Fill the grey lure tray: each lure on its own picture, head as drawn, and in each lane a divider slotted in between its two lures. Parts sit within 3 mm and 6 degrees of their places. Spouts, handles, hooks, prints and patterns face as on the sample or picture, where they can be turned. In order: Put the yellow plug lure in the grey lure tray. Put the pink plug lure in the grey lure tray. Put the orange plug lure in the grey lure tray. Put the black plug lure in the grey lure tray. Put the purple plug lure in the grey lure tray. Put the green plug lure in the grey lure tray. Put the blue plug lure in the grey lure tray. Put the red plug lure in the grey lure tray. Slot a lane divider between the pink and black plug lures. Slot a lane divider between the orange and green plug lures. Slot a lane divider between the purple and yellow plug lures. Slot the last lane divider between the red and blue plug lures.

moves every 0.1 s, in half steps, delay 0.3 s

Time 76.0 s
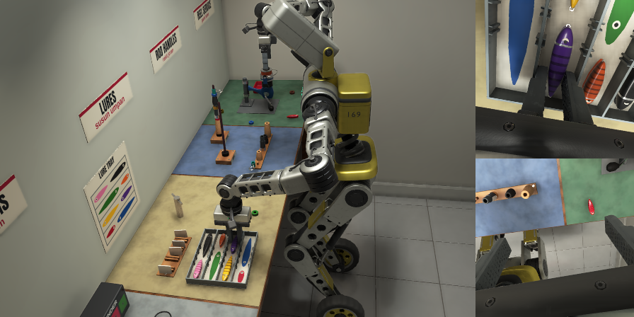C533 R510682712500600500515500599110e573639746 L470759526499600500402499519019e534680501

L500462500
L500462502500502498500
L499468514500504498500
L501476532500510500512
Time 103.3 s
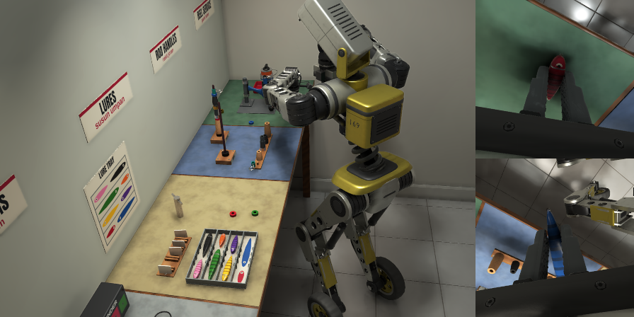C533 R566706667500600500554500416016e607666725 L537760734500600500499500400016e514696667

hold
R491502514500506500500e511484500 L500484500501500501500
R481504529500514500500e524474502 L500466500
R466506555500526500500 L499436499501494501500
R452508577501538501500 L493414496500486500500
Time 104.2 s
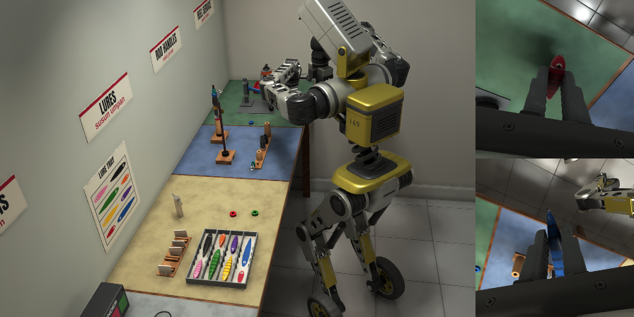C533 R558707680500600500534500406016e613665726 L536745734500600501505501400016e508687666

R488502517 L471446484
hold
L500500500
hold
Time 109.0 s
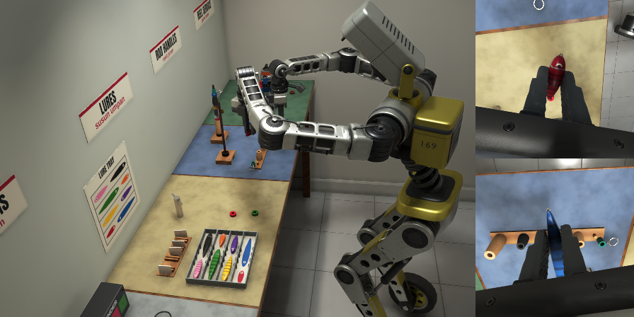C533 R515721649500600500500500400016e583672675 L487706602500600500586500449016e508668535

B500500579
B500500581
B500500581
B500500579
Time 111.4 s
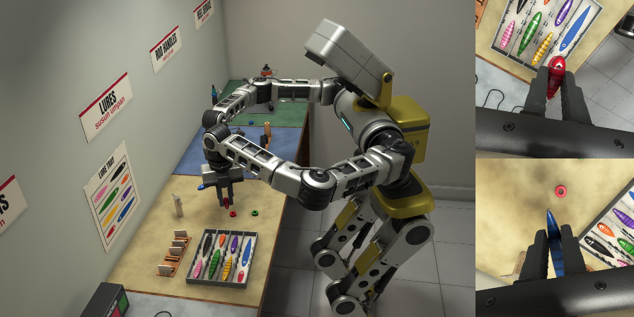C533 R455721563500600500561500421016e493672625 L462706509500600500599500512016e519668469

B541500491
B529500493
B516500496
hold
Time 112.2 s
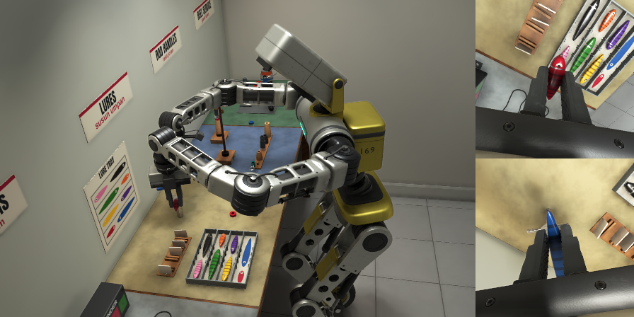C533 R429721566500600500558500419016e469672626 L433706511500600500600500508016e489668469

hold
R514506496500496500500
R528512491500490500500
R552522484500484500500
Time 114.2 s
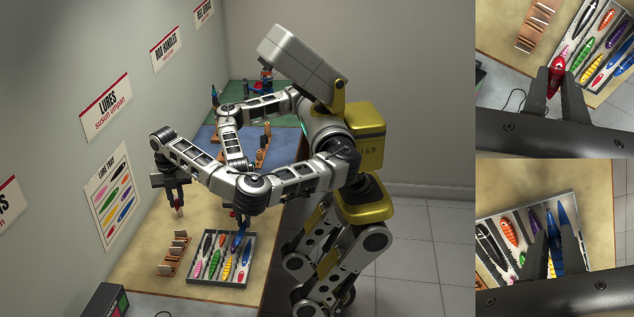C533 R480746524500600500598500479016e473685595 L433705511500600500600500508016e489668469

R500506500
R500500500500500500500
hold
hold
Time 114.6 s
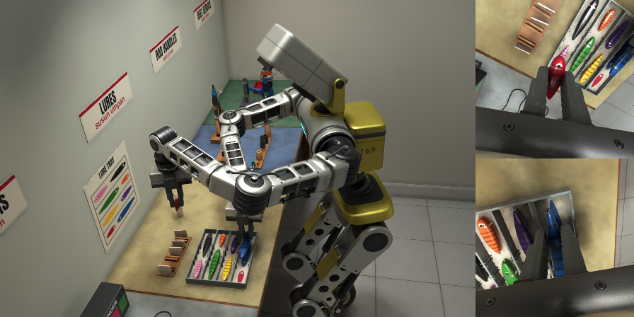C533 R481752522500600500598500482016e473688594 L433705511500600500600500508016e489668469

R502504501
R503512499
R503522499
R503526499
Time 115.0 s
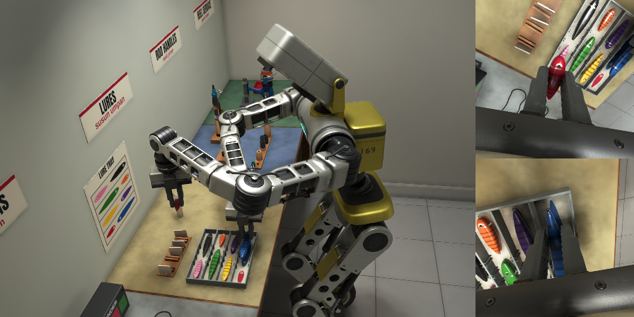C533 R481753522500600500598500482016e473688594 L433705511500600500600500508016e489668469

R502524501
R500520500
R500512500
R500504500
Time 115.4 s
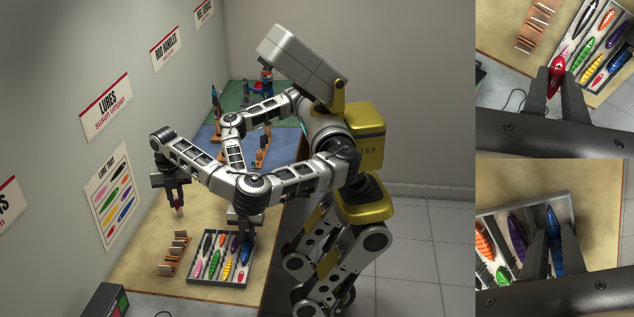C533 R481758522500600500598500482016e474691593 L433705511500600500600500508016e489668469

hold
R500500500
R500500500500502500510
R500500500500502500503
R500498500 L503502499
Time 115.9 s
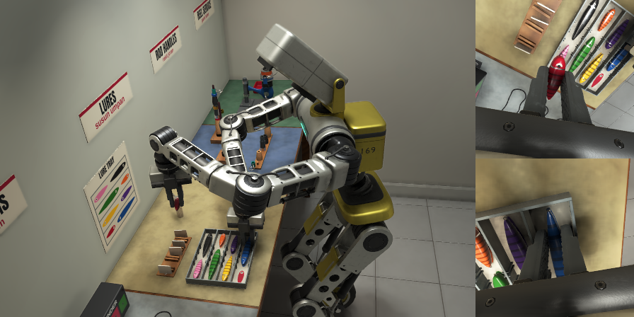C533 R481759522500600500598500482021e474692593 L433705511500600500600500508016e489668469

R500484500 L510506495500502500500
R500468500 L523514487500504500500
R500462500 L544526475502506501500
R500462500 L562538466502508501500
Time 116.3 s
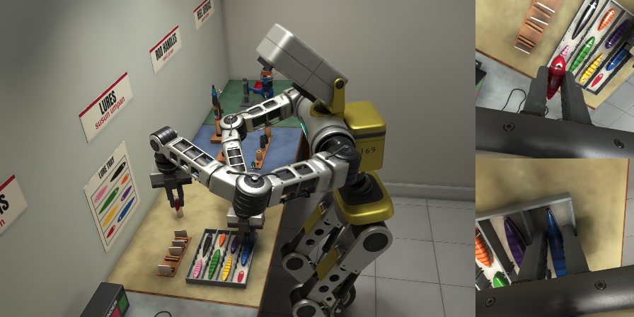C533 R481758522500600500598500481019e474691593 L434706511500600499600500508016e490669468

R508460503503500499500 L570546460501510498500
R518460510 L573550459501512498500
R546460526 L572554461500512500500
R572464543 L572558461500510500500
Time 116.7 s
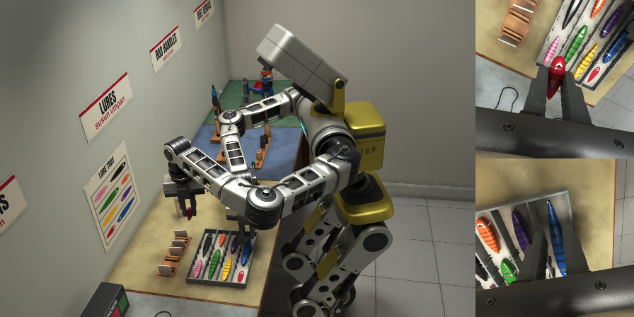C533 R482749523500600500598500481019e473687594 L446714504499600500600501502016e499673457

R586476552 L567562463499510497500
R584486551500500500500 L563566464501512498500
R565494539 L558572467500512500500
R542498525 L553578469500510500500
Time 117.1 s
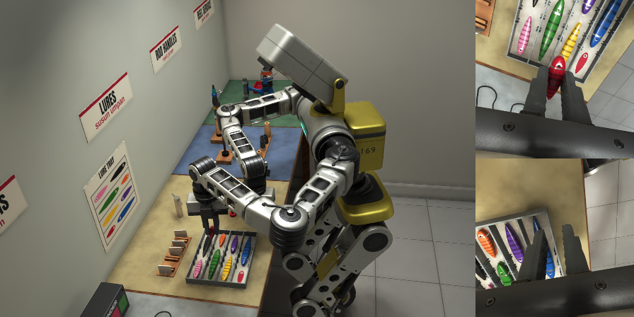C533 R498742532500600500598500481019e471683599 L463728495500600500600500492016e512679445

R520502511 L541582478500510500500
L528580484500510500500
R502502501 L516562491
L508540496500502500500
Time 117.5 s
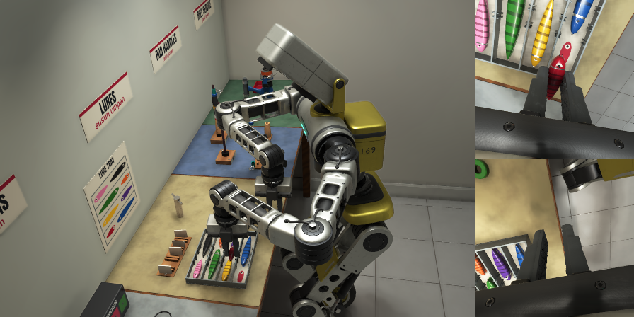C533 R505741536500600500598500481019e471682600 L472742489500600500599500485016e525684440

L503520499
hold
hold
hold
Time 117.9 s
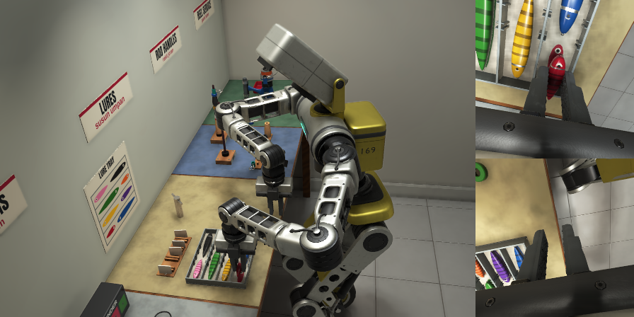C533 R505741537500600500598500481019e471682600 L475752488500600500598500483016e527687439

hold
hold
L500498500
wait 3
L499506502500502500500
L499512504501504498500
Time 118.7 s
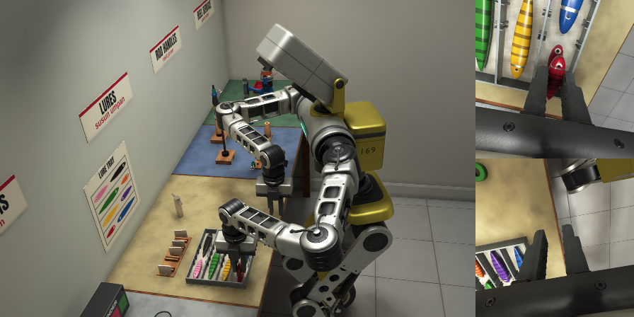C533 R505741537500600500598500481019e471682600 L474752488500600500598500483016e527687439

L499522504
L499528502e492504504
L500526500e492500504
L500520500
L500512500
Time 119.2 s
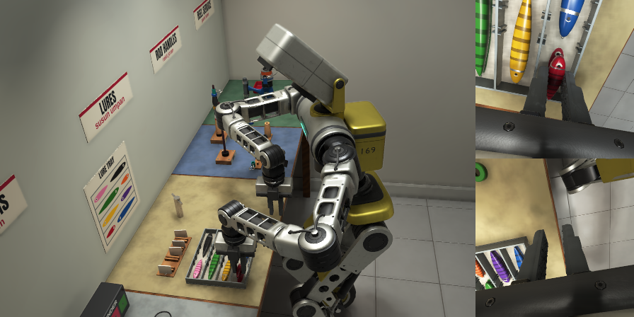C533 R505741537500600500598500481019e471682600 L474756489501600500598499481016e525688440

hold
hold
L500500500500500500510
L500500500500500500503
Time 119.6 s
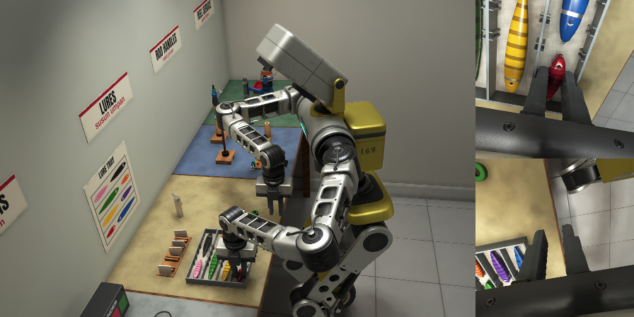C533 R505741537500600500598500481019e471682600 L474759489500600500598500481016e525688440

L500498500
L500484500497500501500
L500470500
L500462500
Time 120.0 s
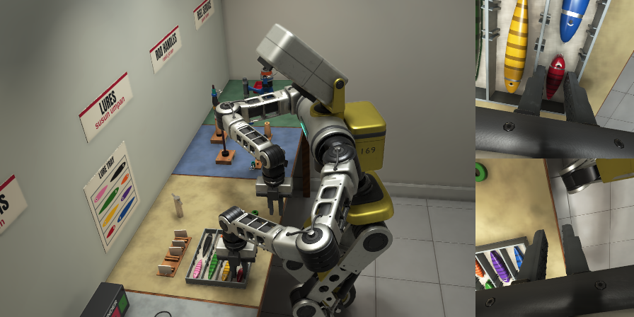C533 R505741537500600500598500481019e471682600 L474759489500600500598500481019e525688440

L498462499500498500500
L492466504500488500500
L479470512500474500497
L451476526500452500500
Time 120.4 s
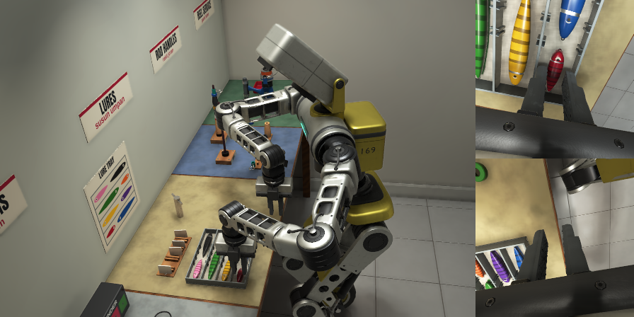C533 R505741537500600500598500481019e471682600 L474753489500600499598500481019e525686439

L423480540500432500500
L410486548502424501500
L408492549500422500500
L408496549499420502500
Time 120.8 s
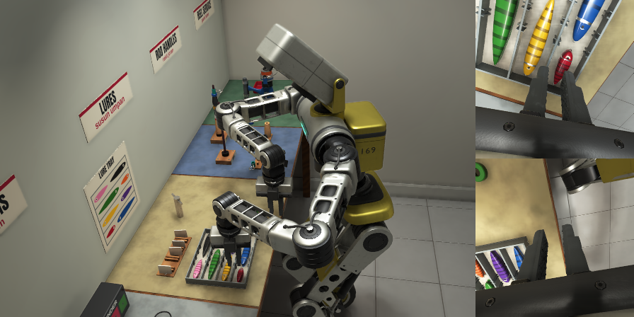C533 R505741536500600500598500481019e471682600 L464746494500600499599500515016e516686444

L408500549499420502500e425498566
L406502549499420502500
L406504547499422502500
L413508547499428502500
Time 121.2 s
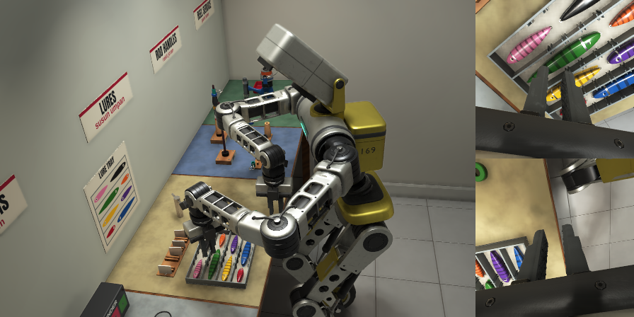C533 R505741537500600500598500481019e471683600 L447745503500600500579500561016e498687457

L421512541499440502500
L446514528501462503500
L473514512501484503500
L491508501499496502500
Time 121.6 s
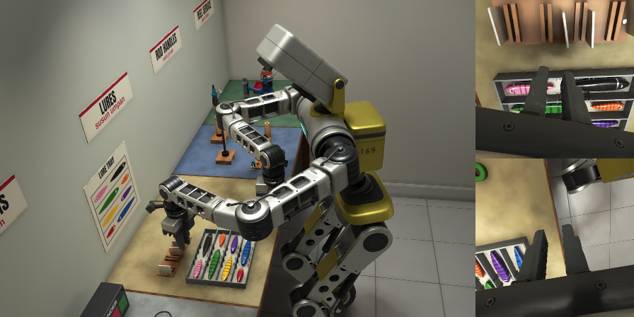C533 R505741537500600500598500481019e471683600 L428746513501600499535500593016e485688475

hold
L498500499
hold
hold
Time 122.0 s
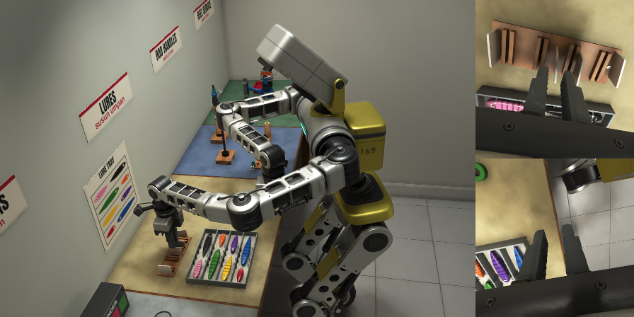C533 R505741537500600500598500481019e471683600 L423748516500600499524501597016e484689478

L500502500500492500500
L501504503502484501500
L501508503502482501500
L502512501500482500500
L502520501501486498500
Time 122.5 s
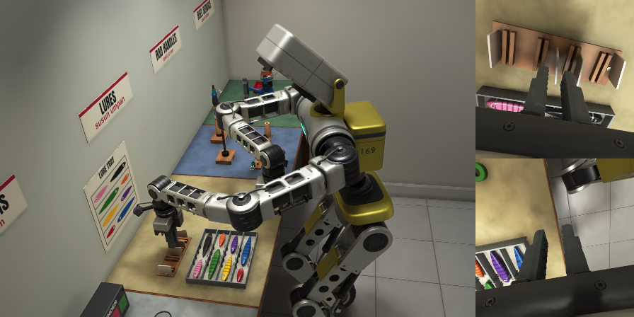C533 R505741537500600500598500481019e471683600 L422749516500600500518500598016e484689478

L502526501501492498500
L500524500500496500500
L499518502
L499510502
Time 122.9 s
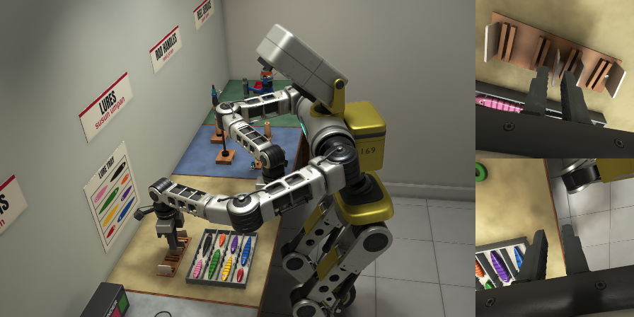C533 R505741537500600500598500481019e471683600 L423752516500600500509500600016e484691479

L500506500
hold
hold
L500500500500500500484
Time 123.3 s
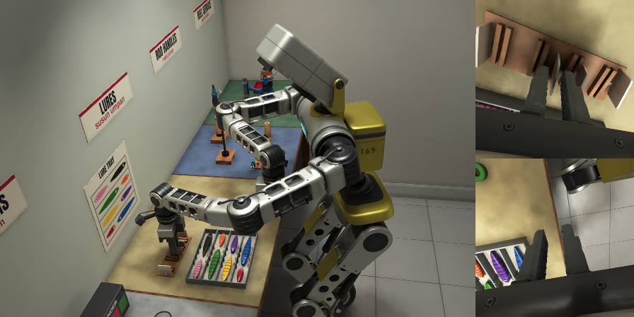C533 R505741537500600500598500481019e471683600 L423755517500600500508500600016e484692479

hold
hold
hold
hold
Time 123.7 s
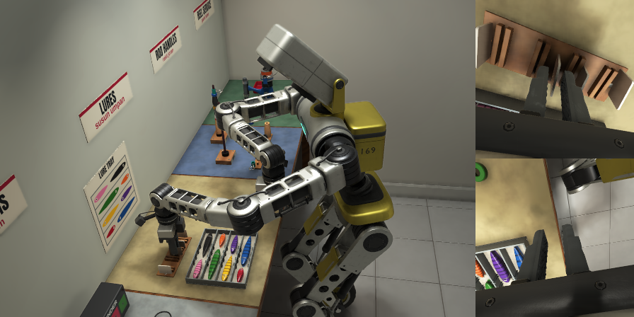C533 R505741537500600500598500481019e471683600 L423755517500600500508500600001e484692479

hold
L500482500
L503464499
L508444496500502500500
L521436494500506500500
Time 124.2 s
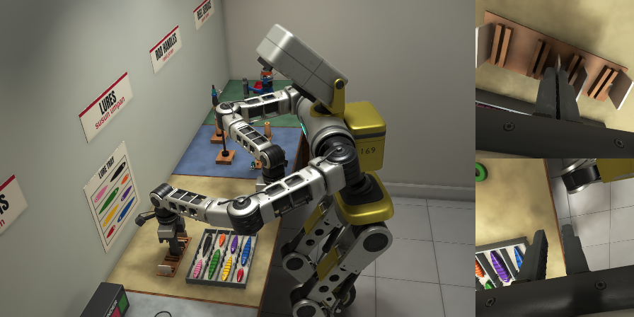C533 R505741537500600500598500481019e471683600 L423755517500600500508500600001e484692479

L553448482498510499500
L584474471498512499500
L590506469501512498500
L578528475501510498500
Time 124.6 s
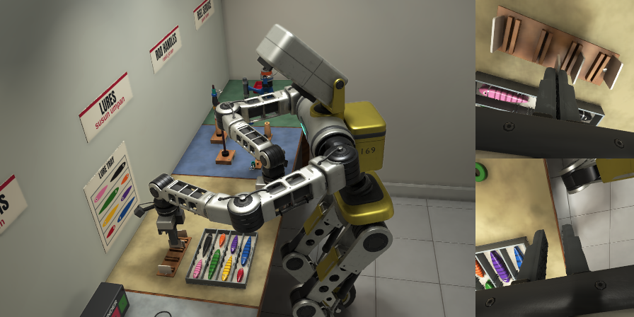C533 R505741537500600500598500481019e471683600 L428742515500600500512500599001e487687472

L547536484501506498500
L520530492501504498500
L505518497
hold
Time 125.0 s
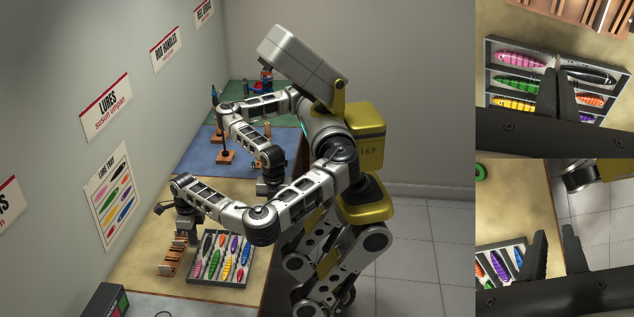C533 R505741537500600500598500481019e471683600 L443745510500600499519501598001e496689460

hold
hold
L499502502
L497506503
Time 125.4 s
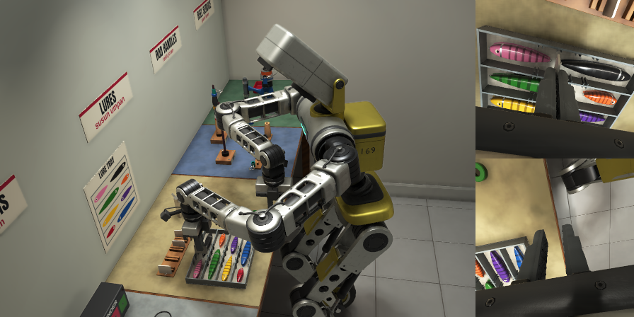C533 R505741537500600500598500481019e471683600 L444748509500600500520500598001e496689459

L497510503499500502500
L497510501
L500510500
L500512500
L500512500
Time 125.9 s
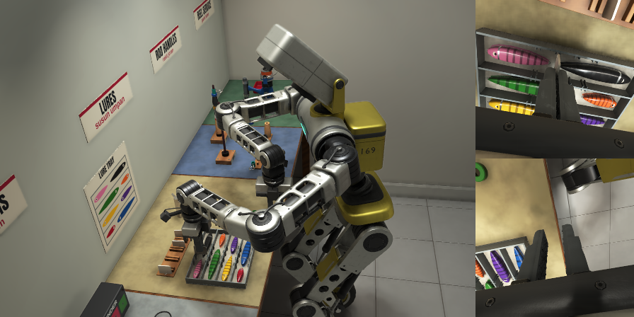C533 R505741537500600500598500481019e471683600 L444750510500600500520500598001e496690460

L500514500
R498500499 L500518500
L500520500
L500522500
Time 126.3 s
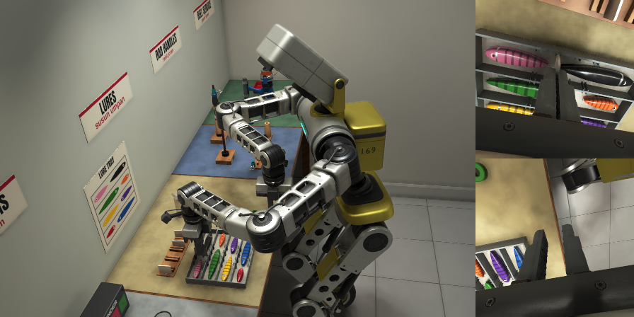C533 R506741537500600500598500481019e471682600 L444751510499600500520501598001e496691460

L500524500
L500526500
L500528500
L500524500
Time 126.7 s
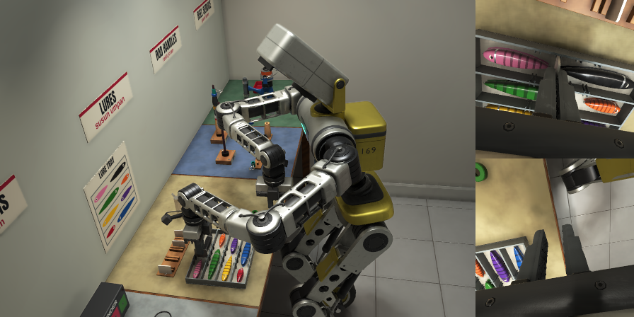C533 R505741537500600500598500481019e471683600 L444753510499600499520501598001e496692460

L500520500
hold
hold
hold
